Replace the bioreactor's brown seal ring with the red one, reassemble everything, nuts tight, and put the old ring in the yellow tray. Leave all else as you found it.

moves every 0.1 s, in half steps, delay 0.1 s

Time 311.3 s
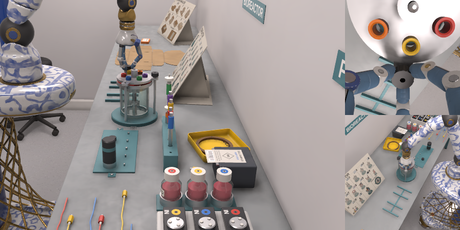C524 R460617631500600501402500520021t500482646i516509646m485510646e408502595

R500500500498620499500m515490491
R500500500498622499500
R501500498500622500500
R501500498500620500500
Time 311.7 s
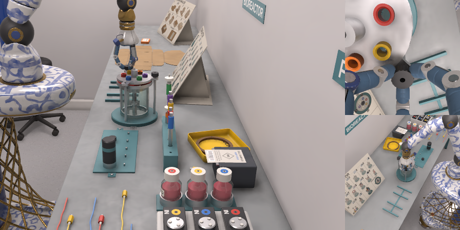C524 R460617631500600500455500589021t500481646i516509646m485509646e406502599

R500500500498620499500
R500500500498622499500
R500500500498622499500
R500500500500622500500e489500526
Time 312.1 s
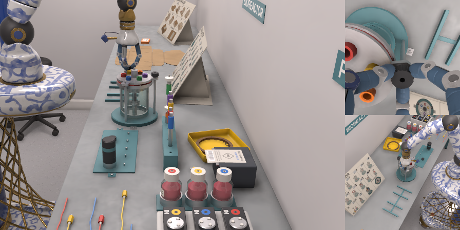C524 R460617631500600499541501591021t500481646i516508646m485509646e405502604

R500500500501620498500
R500500500499620497500
R500500500498622499500i483493491
R500500500500622500500
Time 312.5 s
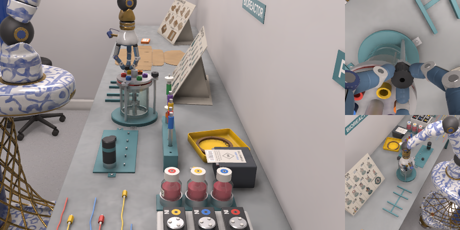C524 R460617631500600500597500526021t500481646i516508646m485509646e402502608

R500500500500622500500
R500500500498622499500
R500500500498620499500
R500500500499620497500i484492492m516492491
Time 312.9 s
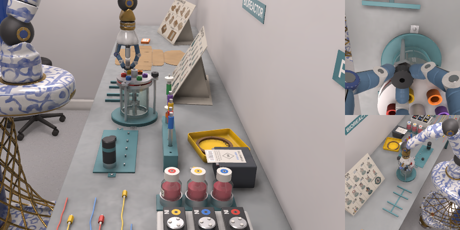C524 R460617631499600500581500441021t500481646i516509646m484509646e401502613

R500500500499622497500
R500500500500622500500
R500500500500622500500e488508532
R500500500498622499500
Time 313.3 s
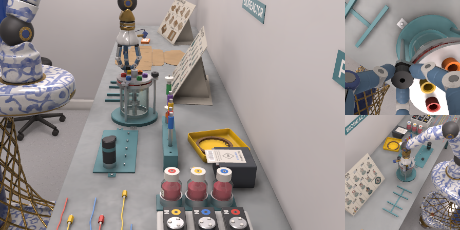C524 R460617631499600501504501400021t500481646i516509646m484509646e398504618

R502500501498620499500
R502500501498620499500
R500500500498618499500
R500500500498600499500
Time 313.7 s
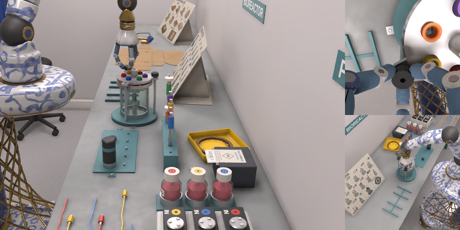C524 R460617631500600500426500433021t500482646i516509646m485510646e395506625

R500500500501576498500
R500500500500542500500
R500500500500514500500
hold
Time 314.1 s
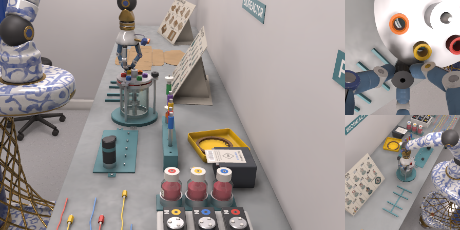C524 R460618631500600501407500463021t500482646i516509646m485510646e394507628

hold
Rt500508496i488493494m512492494
Rt500503499i496498498m504497498
R501498498t500499500i501500500m500501500
Rt500499500i501501500m499501500
Rt500498500i501501500m499501500
R500500500t500498500i502501500m498501500
Rt500498500
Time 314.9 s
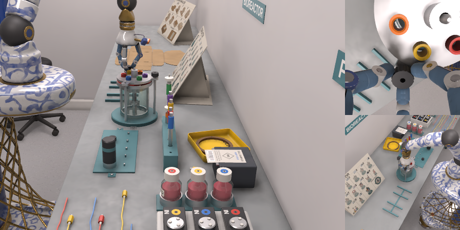C524 R460617631500600501407500463027t500478646i519511647m482512647e394507627

Rt500499500
R500498500500496500500t500499500i501501500m498501500
R500496500500478500500t500499500i501501500
R500494500500454500500m499500500
R501494498500424500500
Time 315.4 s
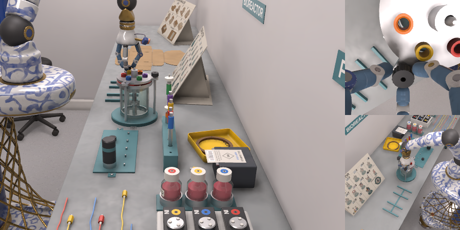C524 R460617631500600501414500448030t500477646i520512647m480512647e394506626

R500494500500400500500
R500496500500390500500t500499501
R498498499499388502500
R498500499501386503500
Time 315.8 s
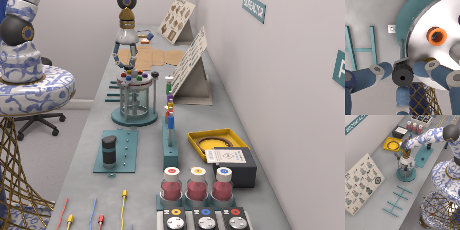C524 R460616631500600500475500403031t500476647i520512647m480512647e396503619

R500500500502388501500
R501500498502388501500
R500500500500388500500
R500500500500386500500e507498485
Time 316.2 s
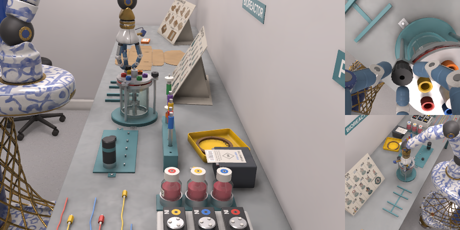C524 R460616631500600500555500416031t500476647i520512647m480512647e399502614

R500498500501386503500
R500498500501388503500
R500500500502388501500
R498500499502386501500
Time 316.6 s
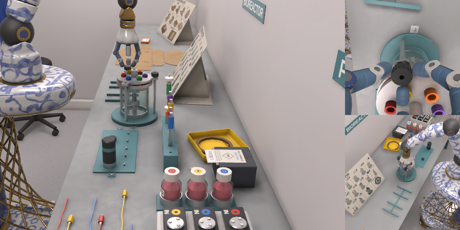C524 R460616631500600500599500484031t500476647i520512647m480512647e401502610

R500500500500386500500
R500500500500388500500
R500500500500388500500
R500500500499386502500
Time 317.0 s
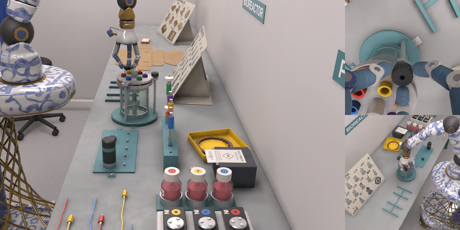C524 R460616631501600500578500563031t500476647i520512647m480512647e402501606

R500500500499386502500
R500500500502388501500
R500498500502388501500
R501498498500388500500
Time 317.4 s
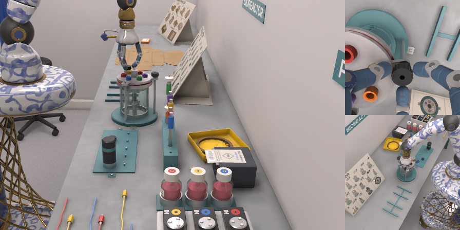C524 R460616631501600500506500600031t500476647i520512647m480512647e404501602

R500500500499388502500e506500490
R498500499499386502500
R500500500502386501500
R500500500502388501500
